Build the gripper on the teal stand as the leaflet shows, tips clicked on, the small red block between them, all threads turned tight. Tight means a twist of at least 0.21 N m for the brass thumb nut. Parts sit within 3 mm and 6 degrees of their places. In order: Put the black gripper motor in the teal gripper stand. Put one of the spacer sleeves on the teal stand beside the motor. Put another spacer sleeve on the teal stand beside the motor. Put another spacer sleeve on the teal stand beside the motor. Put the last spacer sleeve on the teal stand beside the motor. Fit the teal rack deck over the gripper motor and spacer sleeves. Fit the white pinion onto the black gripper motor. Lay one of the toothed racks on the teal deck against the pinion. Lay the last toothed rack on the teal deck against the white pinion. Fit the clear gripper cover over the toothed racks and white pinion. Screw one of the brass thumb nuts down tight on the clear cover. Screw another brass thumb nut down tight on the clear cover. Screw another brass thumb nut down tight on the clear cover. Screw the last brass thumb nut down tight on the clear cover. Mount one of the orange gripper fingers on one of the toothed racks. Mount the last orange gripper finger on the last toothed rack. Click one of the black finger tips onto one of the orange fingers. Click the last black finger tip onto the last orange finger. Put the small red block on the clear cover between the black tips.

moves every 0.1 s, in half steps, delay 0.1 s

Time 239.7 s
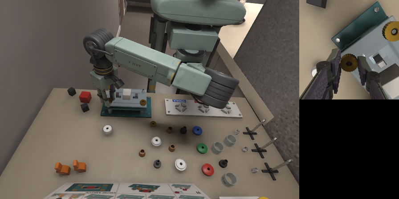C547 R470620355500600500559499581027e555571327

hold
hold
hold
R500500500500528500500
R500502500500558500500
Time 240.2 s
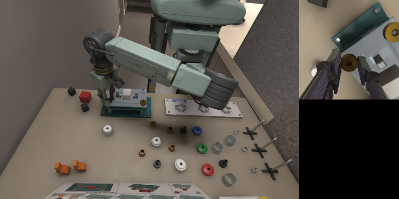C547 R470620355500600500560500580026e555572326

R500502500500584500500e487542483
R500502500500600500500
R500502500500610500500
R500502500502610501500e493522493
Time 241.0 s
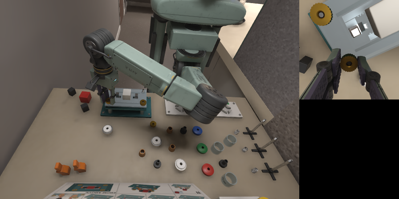C547 R470621355500600500585500447026e550583322

R500502500500610500500e501504498
R500502500502614501500e503502499
R500502500502614501500e504496500
R500502500500614500500e503500499
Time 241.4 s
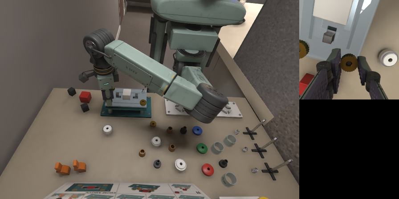C547 R470621355500600500520500402026e551582322

R502502501500614500500e500500500
R502502501500612500500e498506499
R500502500500610500500e500500500
R500502500500614500500e498504499
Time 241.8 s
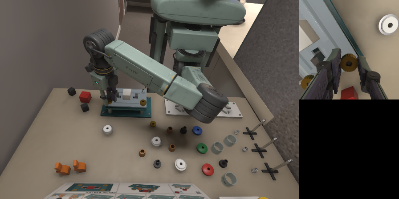C547 R470621355500600500441500419026e551582322

R500502500500612500500e502496501
R500502500500612500500e499506497
R500502500500610500500e503500499
R501502498500612500500e503500499
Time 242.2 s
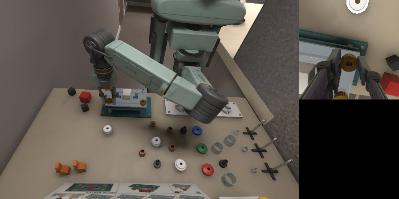C547 R470621355500600500401500489026e551582322

R501502498500610500500e504498500
R500502500500610500500e501504498
R500502500500612500500e500502500
R500502500500612500500e499506497
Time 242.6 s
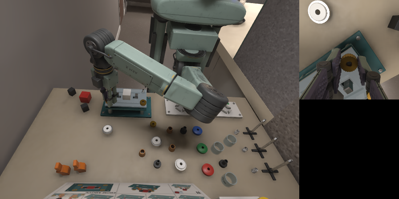C547 R470621355500600500424500565026e551582322

R500502500500612500500e501502498
R500502500500610500500
R500502500500594500500
R500502500500572500510
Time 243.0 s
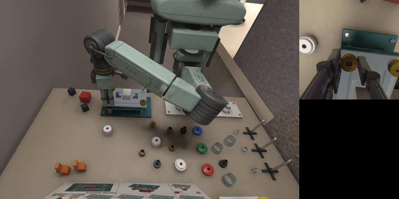C547 R470621355500600500494500600026e550584322

R500502500500542500509
hold
hold
R500498500500494500500
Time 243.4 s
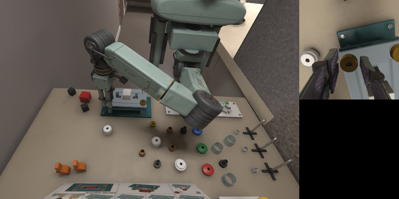C547 R470621355500600500520500598036e548588321

R500498500500470500500
R500500500500442500500e512472507
R500500500500412500500
R500500500500392500500
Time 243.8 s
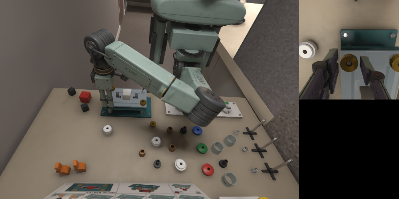C547 R470621355500600500490500599036e550585322

R500498500502384501500
R500500500502382501500
R500500500500378500500e510472511
R501500498500378500500e506486506
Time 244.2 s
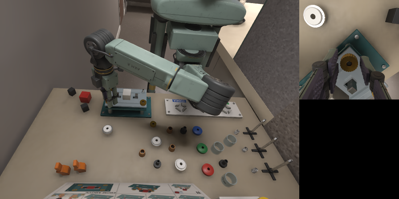C547 R470621355500600500419500558036e553576325

R500500500500380500500e503496502
R500500500500382500500e497506498
R500500500500380500500e500500500
R500500500500382500500e500500500
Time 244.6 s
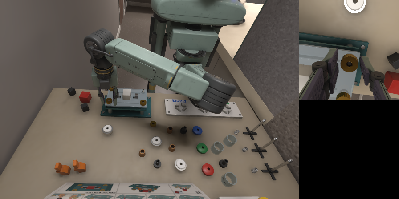C547 R470621355500600500404500473036e554574325

R500498500500384500500e502498501
R500500500500382500500e500500500
R500500500500382500500e498504499
R500500500500380500500e500500500
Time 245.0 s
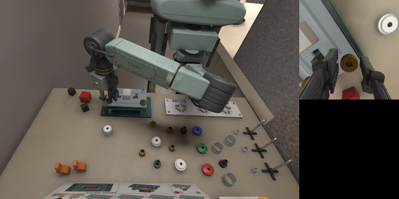C547 R470621355500600500458500409036e554574326

R500500500500380500500e499496502
R500500500500380500500e497506498
R500500500500382500500e500500500
R500500500500382500500e500500500
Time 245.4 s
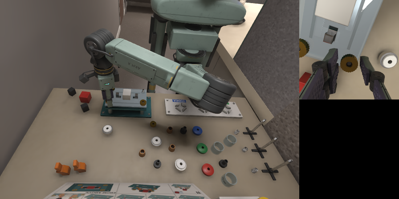C547 R470621355500600500543500410036e554574325

R500500500500380500500e499496502
R500500500500378500500e499498502
R500500500501382498500e498504499
R500500500500386500482e499498502
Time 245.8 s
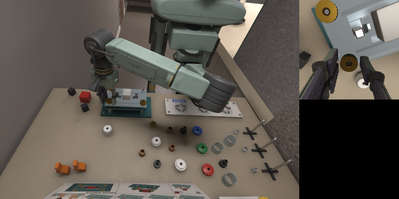C547 R470621355500600500597500476036e554574326

R500500500500400500500e498504499
R500500500500420500500e500498500
R500500500500458500500
R500500500500486500500
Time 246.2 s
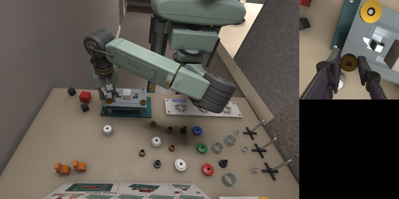C547 R470621355500600500591500541027e554574325

hold
hold
R500502500500528500500
R500502500500560500500
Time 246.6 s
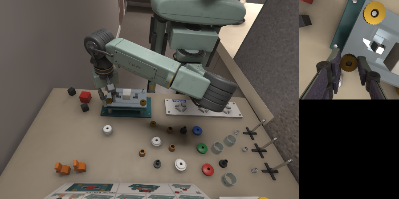C547 R470621355500600500591500541026e554573326

R500502500500586500500e484544483
R500502500500598500500
R500502500500584500500
R500502500500558500500
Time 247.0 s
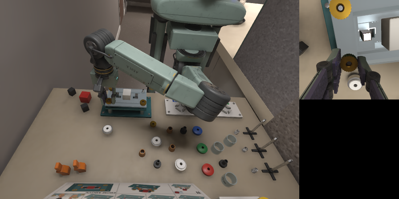C547 R470621355500600500598500480026e552581323

R500502500500542500500e503494502
R500502500500538500500e507486504
R500502500500538500500
R500502500500544500500
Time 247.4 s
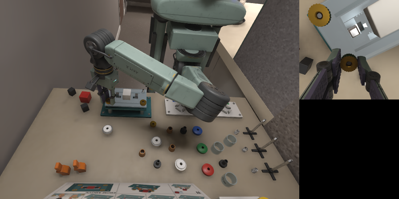C547 R470621355500600500587500450026e551581323

R500502500500568500500e498504499
R500502500500598500500e498504499
R500502500500612500500e502496501
R500502500500608500500
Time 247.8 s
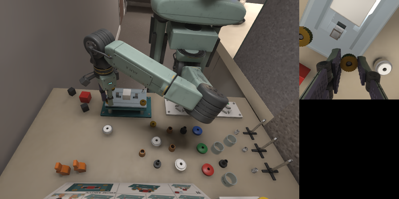C547 R470621355500600500545500411026e551582322

R502502501500580500500e495512497
R502502501500554500500e503494502
R500502500500542500500e507486504
R500502500501538498500
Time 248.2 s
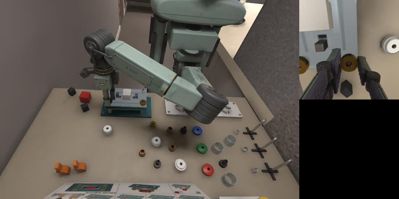C547 R470621355500600500492500400026e551583322

R500502500501538498500
R502502501500544500500e498504499
R502502501500568500500e504496500
R502502501500596500500e505490503
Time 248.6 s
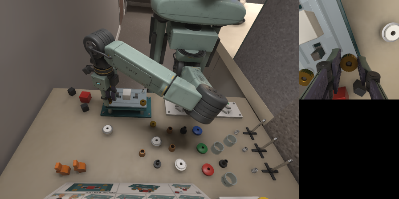C547 R470621355500600500461500408026e551583322

R502502501500610500500e500500500
R502502501500614500500e500502500
R500502500500614500500e498504499
R500500500500614500500e502496501
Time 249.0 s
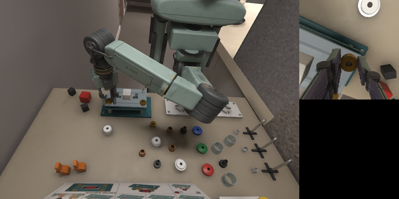C547 R470621355500600500407500464026e551582322

R501500498500616500500e498504499
R500500500500476500500e498504499
hold
hold
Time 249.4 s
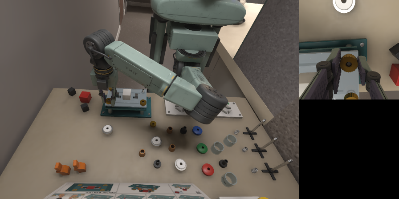C547 R470621355500600500400500493026e551583322

hold
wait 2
R500498500500504500500
R500498500500506500500
R500498500500508500500
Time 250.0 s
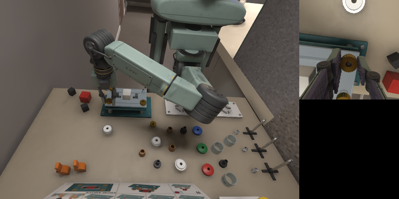C547 R470621355500600500401500486026e551583322

R500498500500508500500
hold
hold
R500498500500502500500
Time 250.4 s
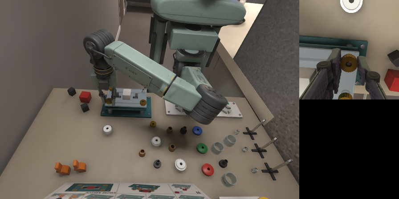C547 R470621355500600500400500490026e550583322

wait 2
R500498500500502500500
R500498500500504500500
R500498500500504500500
R500498500500504500500
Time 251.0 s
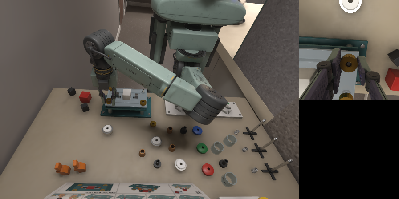C547 R470621355500600500400500492026e550583322

hold
hold
R500498500500502500500
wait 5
R500496500
hold
hold
R500496500500502500500
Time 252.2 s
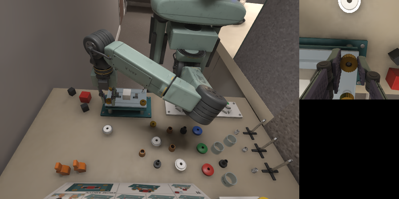C547 R470621355500600500400500494026e550584322

R500496500500504500500
R500496500500506500500
R500496500500508500500
R500496500500508500500
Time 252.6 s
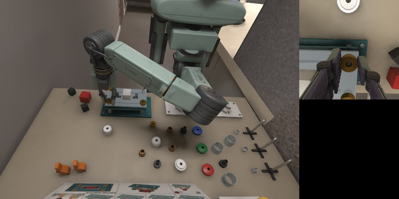C547 R470621355500600500400500496026e550584322

R500496500500506500500
hold
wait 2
R500496500500502500500
R500496500500504500500
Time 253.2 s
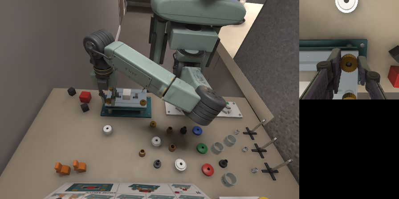C547 R470621355500600500400500499026e550584322

Re503492502
R500496500500504500500e507484504
R500496500500504500500e510478506
R500496500500504500500e507478507
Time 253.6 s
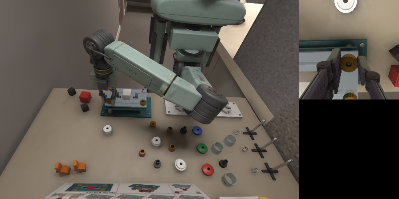C547 R470621355500600500400500501026e551583322

Re504486505
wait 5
R500494500
hold
hold
R500494500500504500500
hold
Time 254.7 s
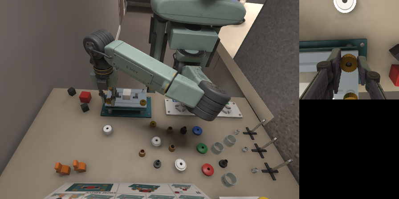C547 R470621355500600500400500502026e552580323

R500494500500506500500
R500494500500508500500
R500494500500508500500
R500494500499506502500
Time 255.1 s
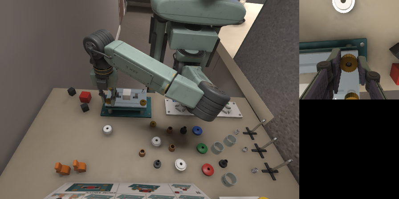C547 R470621355500600501400500506026e552581323

hold
hold
R500494500500504500500
hold
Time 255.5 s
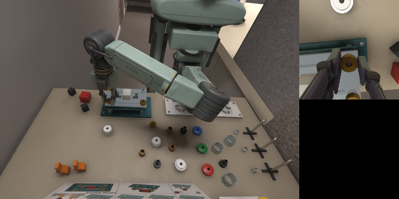C547 R470621355500600500400500508026e552581323

R500494500500504500500
R500494500500504500500
R500494500500504500500
R500494500500504500500
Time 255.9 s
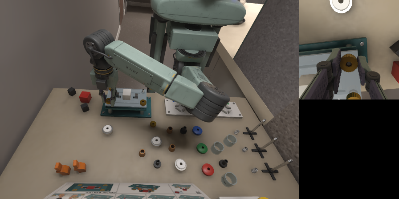C547 R470621355500600500400500510026e551581323

hold
hold
R500494500499504502500
hold
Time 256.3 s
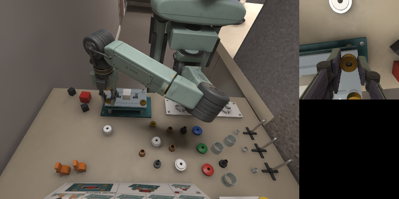C547 R470621355500600501401500511026e551581323

R500494500500504500500
R500494500500504500500
hold
hold
R500494500500504500500
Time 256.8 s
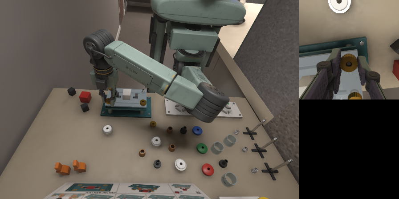C547 R470621355500600501401500513026e551581323

hold
hold
R500494500499502502511
hold
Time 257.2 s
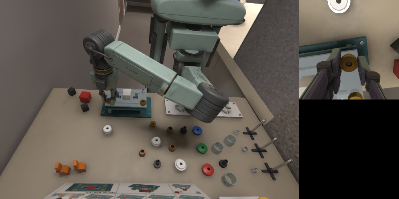C547 R470621355500600501401500514026e551582323

hold
hold
R500498500
R500482500
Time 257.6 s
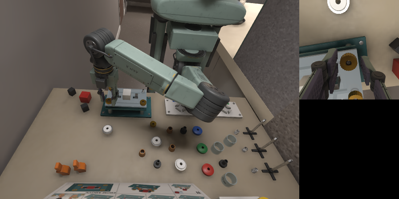C547 R469620355500600500401500514037e551581323

R503462499498496499500
R519442495498478499500
R537436490500458500500
R553458486502440501500
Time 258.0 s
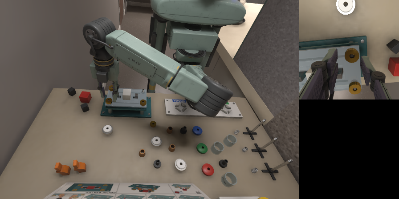C547 R472611354500600500400500504037e552577324

R563486482501426498500
R565504482501422498500
R565508482500422500500
R568510481500420500500e582488523
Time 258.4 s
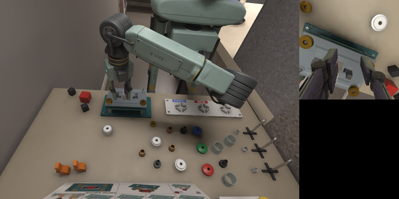C547 R485608351500600500412500453037e568570328

R568510481501420498500e576508514
R567510483501420498500e575506520
R565510482501422498503
R567510483500420500500e574506529
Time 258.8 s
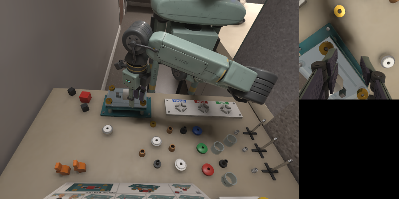C547 R500610347500600500453500412037e585570332

R567514483500420500500e571516525
R566526480501422498500e572510535
R563540482501426498500
R545564488501448498500
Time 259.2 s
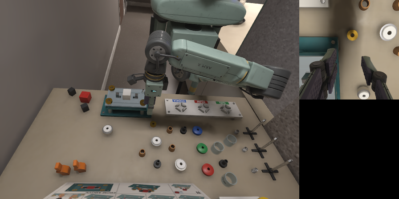C547 R514615343500600500510500400040e601571339

R522578495500474500500
R508572498500490500500
R503552499
R500528500
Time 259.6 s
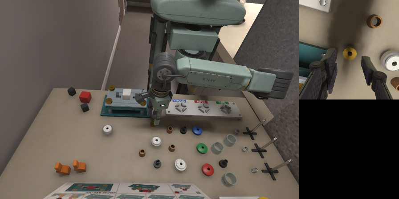C547 R519630342500600501529501404040e609575343

hold
hold
hold
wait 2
R498504499
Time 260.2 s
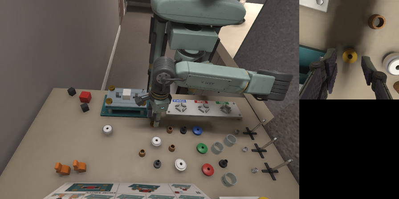C547 R518632342500600500528500404040e609576343

hold
R500502500
hold
hold
R500512500
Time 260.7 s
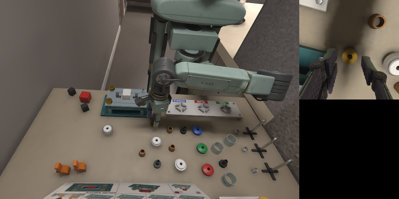C547 R518633342500600500528500404040e609576342

R501526498498500499500
R501532498
R500530500
R499518502
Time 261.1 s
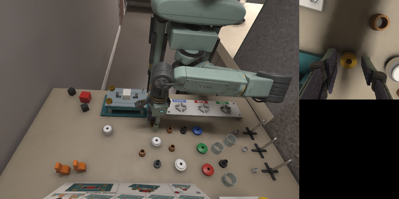C547 R519637341500600500528500404040e609578342

hold
hold
R500500500500500500482
hold
hold
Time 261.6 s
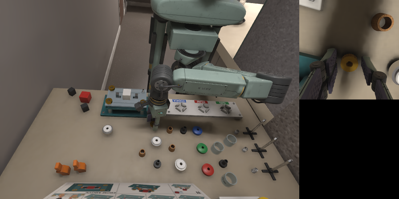C547 R518639342500600500528500404038e609578341

hold
hold
hold
hold
R500500500500500500494
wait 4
R500478500
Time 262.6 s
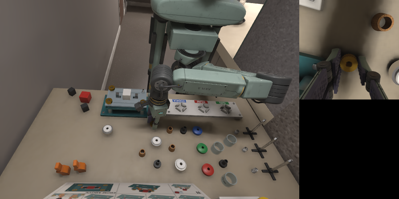C547 R518639342500600500528500404027e609578341

R500452500e501492503
R498422503500494500500e493500493
R496402507500482500500e487484499
R490406520501458498500e481460507
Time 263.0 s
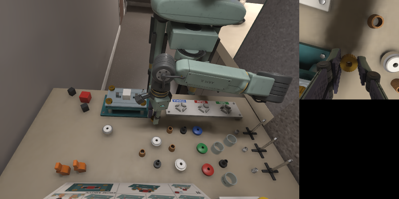C547 R518630342500600499530499405026e608578341

R486422534501434498500e478452510
R483446539500424500500e477466502
R483464539502422501500e477482495
R483476539502420501500e475488491
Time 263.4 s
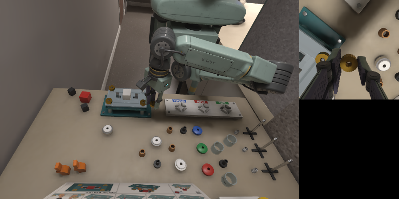C547 R515612349500600499571499430026e604570343

R483480539500420500500e475488491
R483482539501420498500e470496484
R483484539503420499500e470498484
R482488536502422501500e472494488
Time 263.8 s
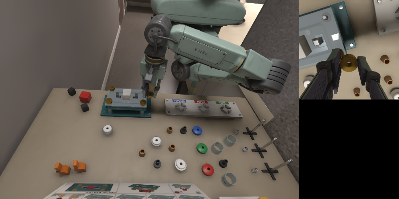C547 R512608357500600500598500482026e598567341

R484492537500424500500e472494488
R489510526500448500500e481502488
R495528511500476500500e492518483
R500524504502490501500e497520486
